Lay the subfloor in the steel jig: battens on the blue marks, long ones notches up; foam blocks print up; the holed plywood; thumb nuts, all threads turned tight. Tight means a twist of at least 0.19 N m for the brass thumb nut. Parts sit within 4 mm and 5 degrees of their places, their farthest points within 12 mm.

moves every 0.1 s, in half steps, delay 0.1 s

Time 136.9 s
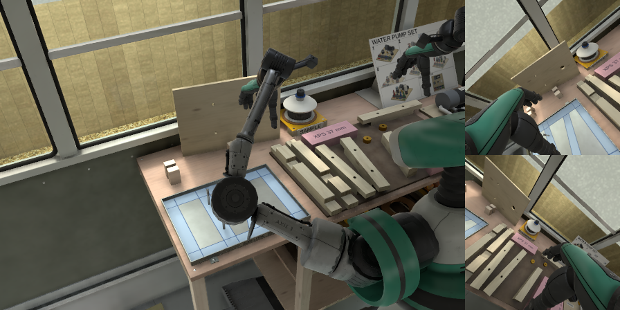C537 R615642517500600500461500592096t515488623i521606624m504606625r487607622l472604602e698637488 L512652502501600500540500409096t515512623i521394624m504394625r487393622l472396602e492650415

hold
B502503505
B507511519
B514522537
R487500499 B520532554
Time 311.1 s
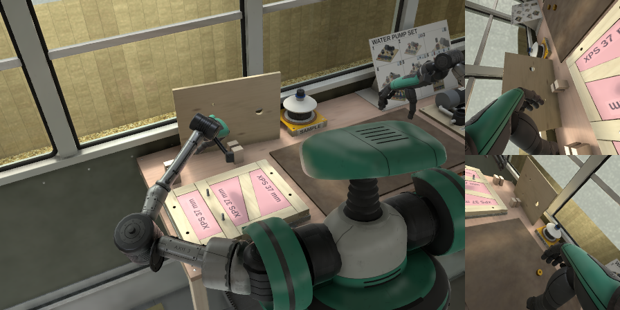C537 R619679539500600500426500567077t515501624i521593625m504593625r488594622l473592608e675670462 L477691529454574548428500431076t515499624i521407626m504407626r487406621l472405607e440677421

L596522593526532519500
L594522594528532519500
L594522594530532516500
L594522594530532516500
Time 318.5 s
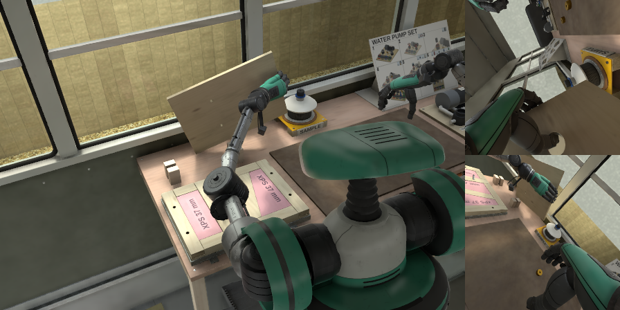C537 R619679539500600500426500567077t515501624i521593625m504593625r488594622l473592608e675671462 L523672590486523596404520481054t524488624i520416625m503422625r488424621l473421609e485680460

L491400482500498485500t489454485
L481396470501498487500e468456489
L474400460502498485500t486455485i501532493l500502500e453462480
L467406449502498485500e440464474
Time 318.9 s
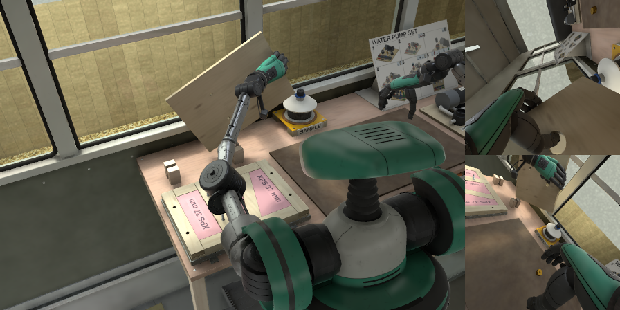C537 R619679539500600500426500567077t515501624i521593625m504593625r488594622l473592608e675671462 L520655586488524596407532481053t525488624i519416625m503422625r487425622l473422609e479674458

L463414444501498483500t485454485r501504499
L459422437499498482500
L455428432498498480500t485454485i502531494l500502500
L449436425500502479500
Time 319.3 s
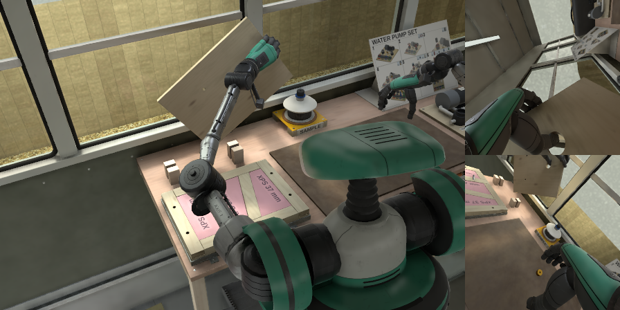C537 R619679539500600500426500567077t515501624i521593625m504593625r488594622l473592608e675671462 L512637574491524597416550480054t521488624i519416625m503422625r488425621l473422609e466670452

L446446420500506477500
L440460415500514477500
L438468414497520476500
L435474413495526476500
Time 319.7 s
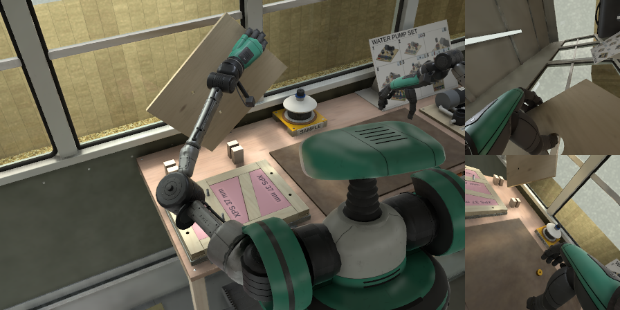C537 R619679539500600500426500567077t515501624i521593625m504593625r488594622l473592608e675671462 L500629557504523597426566487054t519489624i521417625m503422625r488424621l473421609e454675441

L435476413495528476500t488453484m502511497l501503500
L435478413495532476500
L435478413493534477500
L433478413492538479500i500528494m501510497e485532469
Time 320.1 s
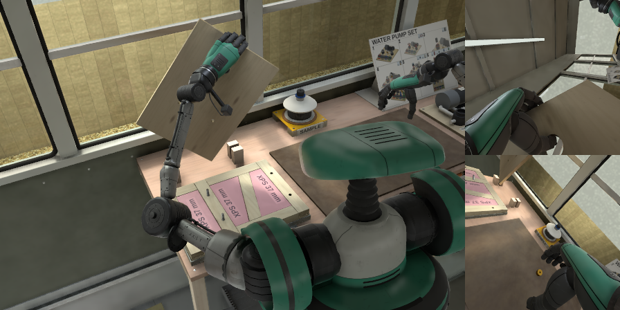C537 R619679539500600500426500567077t515501624i521593625m504593625r488594622l473592608e675671462 L489625540528522593439579499054t514490624i521418625m504423625r488424621l474420609e448686434

L434480415490540480500e488522474
L432480416490540480500e490512480
L434482415488542481500e490506480
L434484415486544481500t496452485i500526495m501509498r501504499e491498484
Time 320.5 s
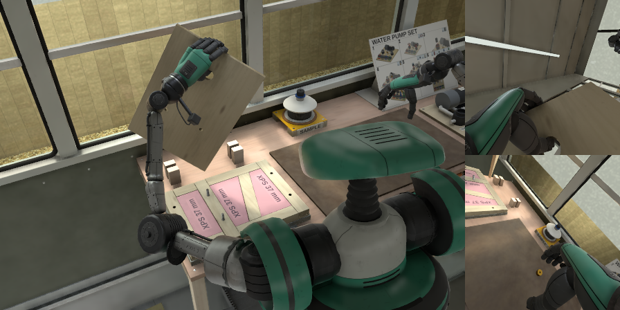C537 R619679539500600500426500567077t515501624i521593625m504593625r488594622l473592608e675671462 L478622525551521583453588507054t512490624i521419625m504423625r488424621l474419609e446690429

L434490415486544481500e499504496
L434500417484546482500t499453486m500508498l499506501e507508504
L437514420484546482500t503458488m500501500r500502500l500508501e515518515
L437522420483546484500t504460488i499518497m499502499r499502500e520518519
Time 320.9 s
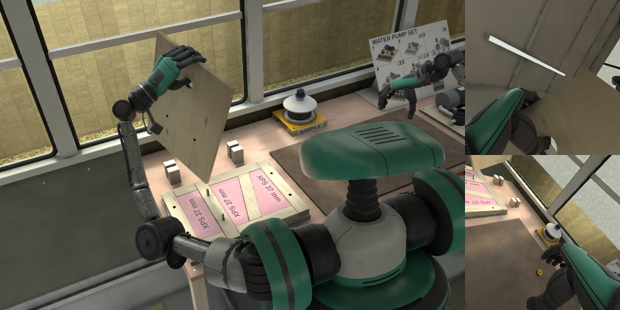C537 R619679539500600500426500567077t515501624i521593625m504593625r488594622l473592608e675671462 L466621508576519562469595510040t507484623i522425624m505431623r489428620l473419609e447692429

L438534422482546487500t504461488r499500501l500506501e519518515
L438536422482546487500t505460488r499497501e516512512
L441540425482544487500
L445542431482542489500e509514502
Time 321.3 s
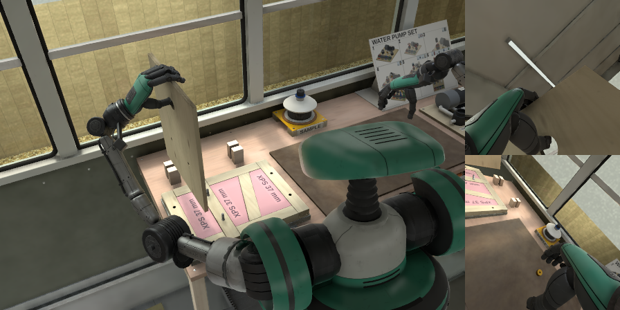C537 R619679539500600500426500567077t515501624i521593625m504593625r488594622l473592608e675671462 L455628491593515535483598505039t509484623i522425624m504433622r488427621l473420609e449695431

L453542437485538490500t505460488r500500499l499505500e508514500
L463536450487530491500r500502500e505514496
L475524464490522495500e502508491
L486514481t506460488r500503500l498506500e501504496
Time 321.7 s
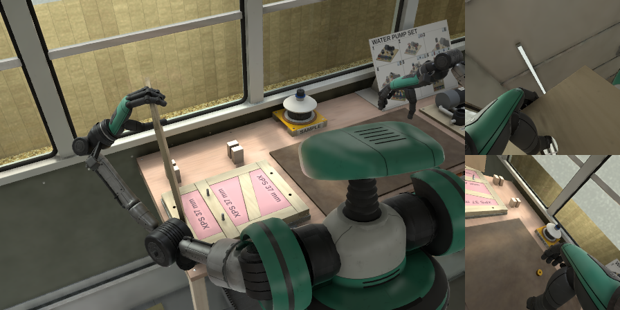C537 R619679539500600500426500567077t515501624i521593625m504593625r488594622l473592608e675671462 L446635479599510512490599497039t509484623i522425624m504433622r488427621l472420609e449698430

L496504493t508460488r500497500e502500499
L501498498500504500500
hold
L501496498t510460487i498518497r500504499l498504501
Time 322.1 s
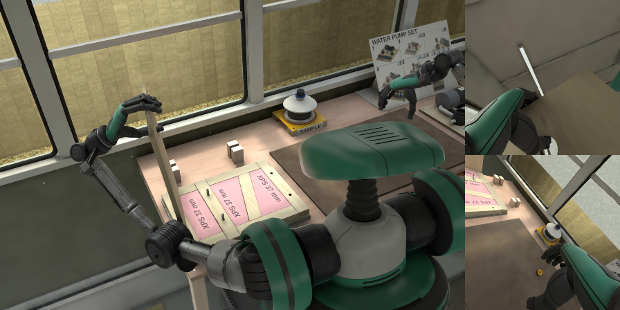C537 R619679539500600500426500567077t515501624i521593625m504593625r488594622l473592608e675671462 L445637477599509508491600497039t508483623i522425624m504433622r488425621l472420608e450698431

L503498497499498502500
L510496497498492507500t511460488r500505499
L517496495496484509500r500497501l499507501
L527496494498478513500
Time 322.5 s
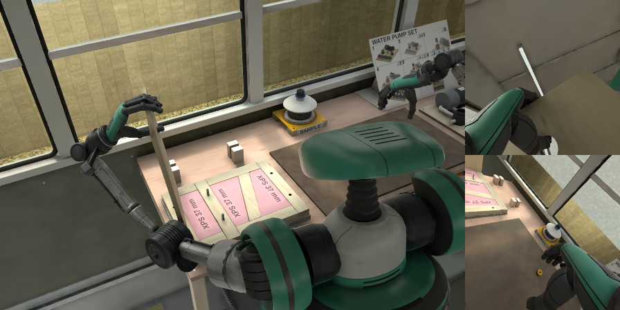C537 R619679539500600500426500567077t515501624i521593625m504593625r488594622l473592608e675671462 L446637477599511511489599497039t511483623i521424624m504433622r488429620l471421609e449700429

L532500497498478515500t509460488l499503500
L534504501496480516500r500501500e494522471
L538508508494486516500e497516476
L544514514492494517500e502514485
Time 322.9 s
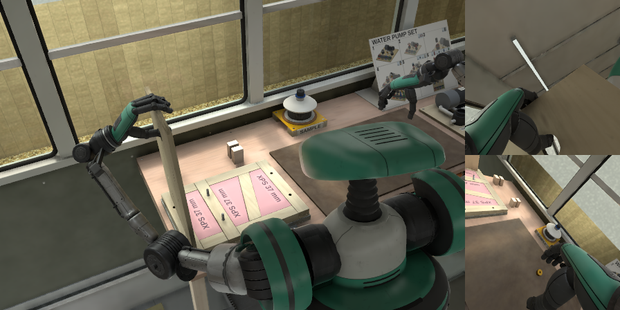C537 R619679539500600500426500567077t515501624i521593625m504593625r488594622l473592608e675671462 L452638478594521525480598494038t514482623i521424624m504433622r488426621l471421609e448704424

L552516522490498517500t506462488i499520497r500499500l500504501e505510496
L561520532489500518500e506510500
L572524542487500518500t506465488i499523496r500498500l500508501e509510504
L581530549487502518500r500501500l500508501e512510507
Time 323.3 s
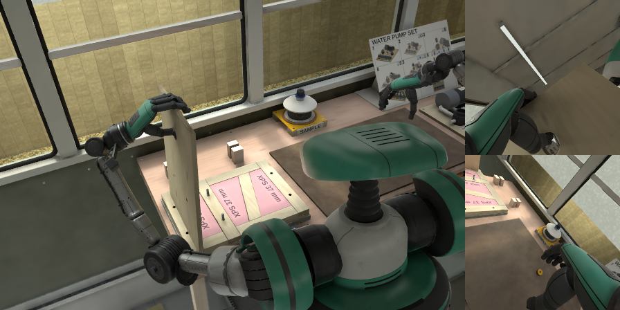C537 R619679538500600500426500567077t515501624i521593625m504593625r488594622l473592608e675671462 L464640481590534526468594490037t515479623i521421624m504433622r488426621l472418609e449705425

L586538552484502517500e515516510
L586544552484500515500r500503500e517520510
L581552551485500515500t503465488i499524496r500499500l500506501e517522510
L577558551485500515500e517520508
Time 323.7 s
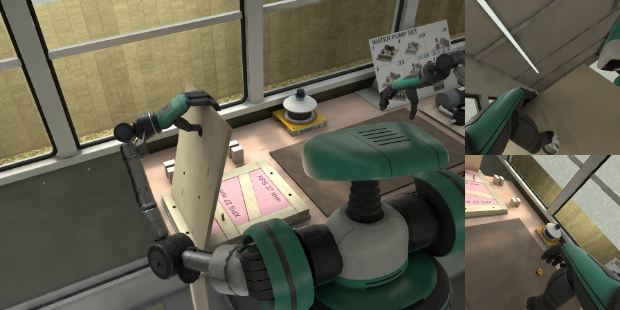C537 R620679538500600500426500567077t515501624i521593625m504593625r488594622l473592608e675671462 L482646490584549523454587484035t517477622i522420624m504433622r488427621l472417609e451706428

L574564547484500515500e517518508
L574560541485500519500e515510510
L573566537483500521500t503469490r500502500l500507501e513508509
L568572534482500524500e511506509
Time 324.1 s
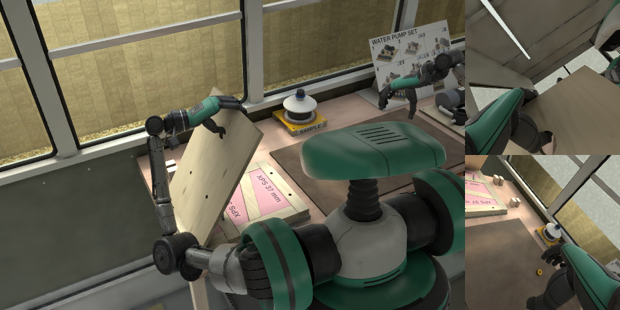C537 R620679539500600500426500567077t515501624i521593625m504593625r488594622l473592608e675671462 L500659499573566518438575476033t516475622i522421624m504433622r488426621l472416608e453706431

L564578534482500524500e511506509
L556580529482500524500r500498500l500508501e513508509
L551582527484498523500e512508507
L544582523486498523500e512510505
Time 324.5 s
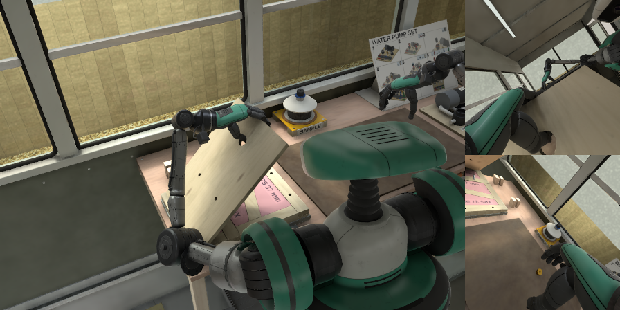C537 R620679539500600500426500567077t515501624i521593625m504593625r488594622l473592608e675671462 L511673504559580510425559470033t516475622i522421624m504433622r488426621l472416608e456704434

L537574519487498518500r500503500l500508501e509510504
L527568513488498516500e509512502
L520560511489498513500e508512498
L517556508491498511500t504469490r500497500e508514498
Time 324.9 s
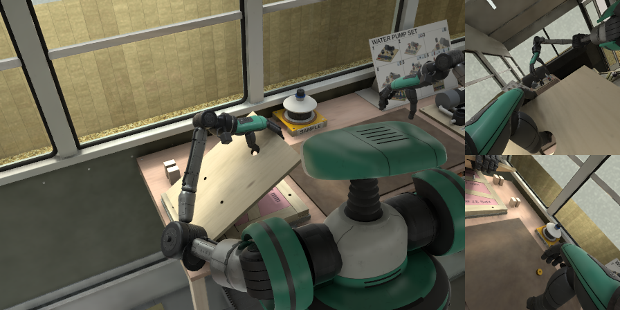C537 R620679539500600500426500567077t515501624i521593625m504593625r488594622l473592608e675671462 L519689508542591502415540465033t516475622i522421624m504433622r488428621l472417608e458704437

L514554506493498510500e505514496
L512552505492498509500e505516496
L512542505493498506500r500503499e505512496
L509530504495498504500r500506499l501507501e503512495
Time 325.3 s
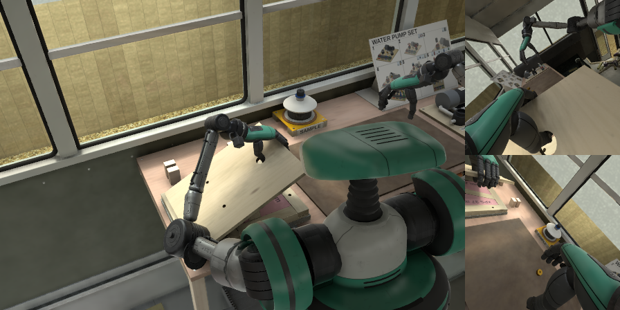C537 R619679539500600500426500567077t515501624i521593625m504593625r488594622l473592608e675671462 L521698509533594497412530464033t517475622i522421624m504433622r488425621l472417608e459704438

L505518503498496501500e500510494
Lr500498501e500510492
L500500500500498494500r500495501
hold
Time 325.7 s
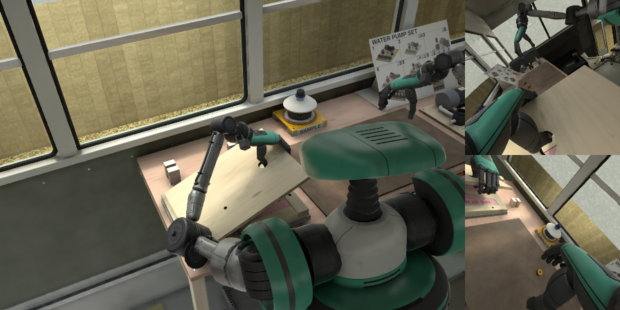C537 R619679539500600500426500567077t515501624i521593625m504593625r488594622l473592608e675670462 L522702510529595496411526463033t517475622i522421624m504433622r488428621l472417608e460704439

hold
L496502499499500498500r500504499
L491508498498502501500r500506499
L489514499499504504500
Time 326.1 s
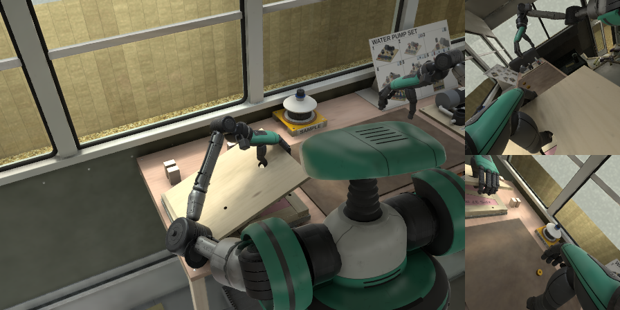C537 R619679539500600500426500567077t515501624i521593625m504593625r488594622l473592608e675670462 L522702510528596495410524464033t517475622i522421624m504433622r488427621l472418608e460704439

L489516499497504505500r500497501
L494516500497504505500
L501514502497502503500
L502508501
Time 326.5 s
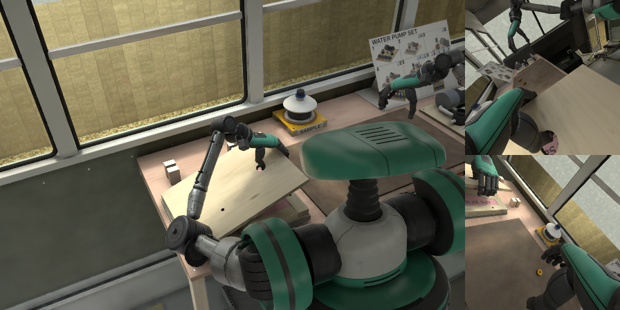C537 R619679539500600500426500567077t515501624i521593625m504593625r488594622l473592608e675671462 L520706509523597492408519466033t519475622i521421624m504433622r488426622l472420609e460704440

L502504499t500469489r500501499
hold
L499498498501500496500
Lt499469490r500502500
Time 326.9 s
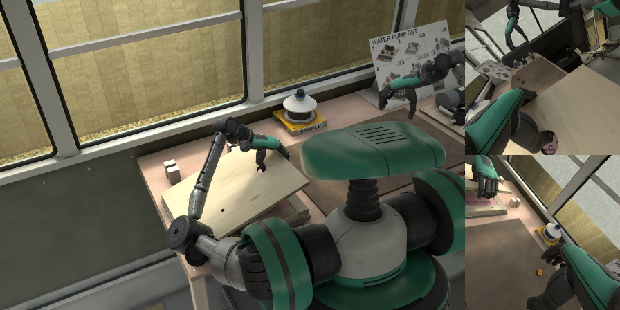C537 R619679539500600500426500567077t515501624i521593625m504593625r488594622l473592608e675670462 L521707510522597492408518466033t519475622i521421624m504433622r488426621l472420609e461704440

hold
L500498500
L500502500499502498500r500497501l502505501
L500504500499504498500
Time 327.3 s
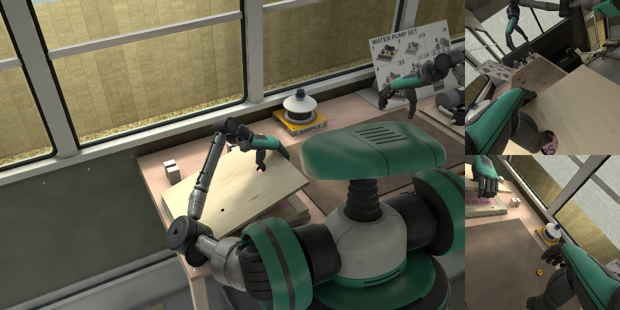C537 R619679539500600500426500567077t515501624i521593625m504593625r488594622l473592608e675670462 L521707510522597492408518466033t518475622i521421624m504433622r488428621l472420609e461704440

L500506500500504500500
L501508502500504500500t499469490r500500499l502504500
L501506502500506500500r500502499l502503500
L500504500
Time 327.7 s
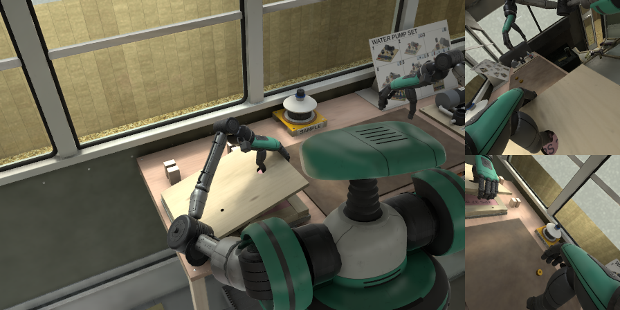C537 R619679539500600500426500567077t515501624i521593625m504593625r488594622l473592608e675671462 L521709510520598491407516467033t518475622i521421624m504433622r488426621l472420609e461704441

L500500500499504498500t498469490r500503500l502503500
hold
Lr500499500
Lt497469490r500496501l501504501
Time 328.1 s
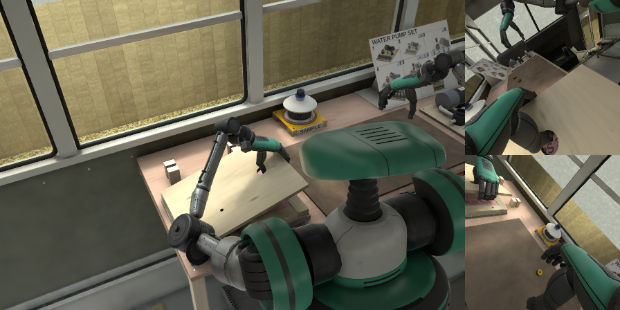C537 R619679539500600500426500567077t515501624i521593625m504593625r488594622l473592608e675671462 L521710510519598490406515468033t518475622i521421624m504433622r488428621l473420608e462704441

hold
Lr500499500
L500500500499504498500r500503499l502503500
L500504500500506500500
L502510499499504502500
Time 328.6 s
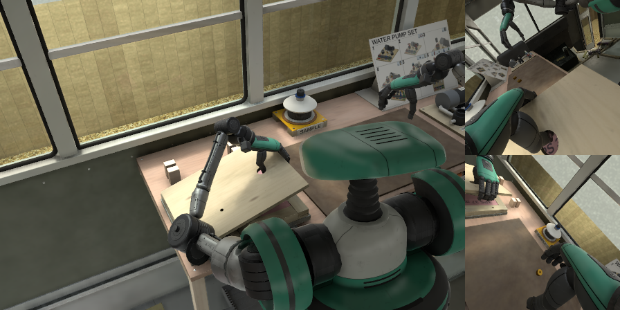C537 R619679539500600500426500567077t515501624i521593625m504593625r488594622l473592608e675670462 L521710510519598490406515469033t518475622i521421624m504433622r488427621l473420609e462703441

L502514499499504502500t496469490r500499500
L502516499499504502500r500497501
L502518499499502502500
L502518501497502505500r500501500
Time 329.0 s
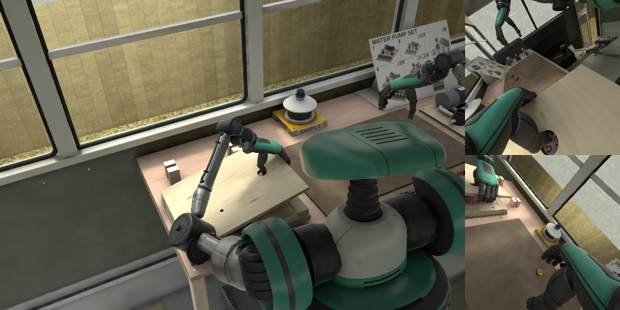C537 R619679539500600500426500567077t515501624i521593625m504593625r488594622l473592608e675670462 L521713510515598488405511469033t518475622i521421624m504433622r488426621l473420609e462704441

L502520501497502505500
L502520501497504505500
L502520499499504502500r500499500
L500514500499502502500
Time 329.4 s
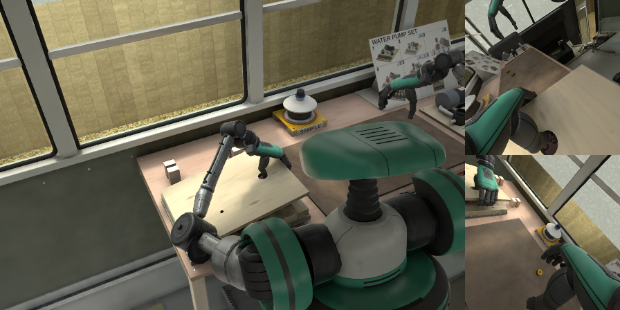C537 R619679539500600500426500567077t515501624i521593625m504593625r488594622l473592608e675671462 L521718510510598486405505469033t517476622i521421624m504433622r488427621l473420609e463704442

L500508500
Lr500501500l501504501
hold
hold
